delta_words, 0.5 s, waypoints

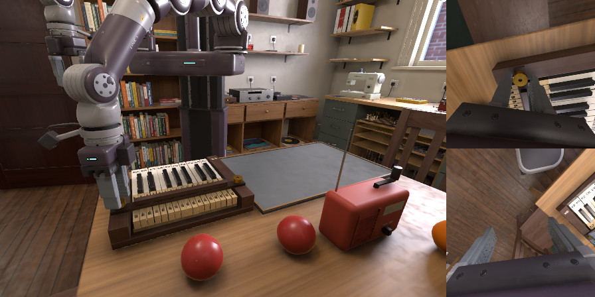R -448 46 661, 0 100 0, 96 0 -27, 94. L -217 252 364, 1 100 0, -2 0 100, 32. Base. Camera 341, 0 36 93, 100 -1 0

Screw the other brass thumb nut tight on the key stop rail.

R right 0 tipaway 0 L left 1 down 8 near 1 tipnear 1 ccw 36 B500500499
